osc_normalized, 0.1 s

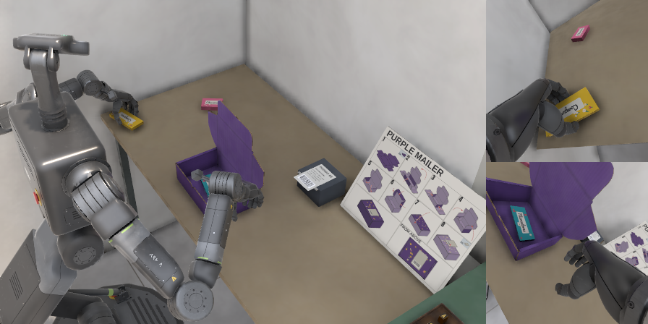R 414 -213 908, 0 -1 -100, 87 50 -1, 52, tips 15 13 124, 21 80 125, 4 80 125, -12 81 121, -28 82 109. L 336 498 806, 3 -12 -99, -96 -29 0, 54, tips 15 -13 125, 21 -82 125, 4 -82 125, -12 -82 122, -27 -78 109. Base. Camera -180 -1239 2166, 38 64 -67, 86 -51 0

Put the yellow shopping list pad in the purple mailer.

[0.000, 0.000, 0.000, 0.000, 0.000, 0.000, -0.09, 0.000, 0.000, 0.000, 0.000, 0.000, 0.000, 0.000, 0.000, 0.000, 0.000, 0.000, 0.000, 0.000, 0.000, 0.000, 0.026, -0.136, 0.064, -0.001, 0.000, -0.035, 0.18, 0.002, -0.028, -0.004, -0.004, 0.014, -0.002, 0.000, 0.000, 0.000, 0.000, 0.000, 0.000, 0.000, 0.000, 0.000, 0.000, 0.000, 0.000]
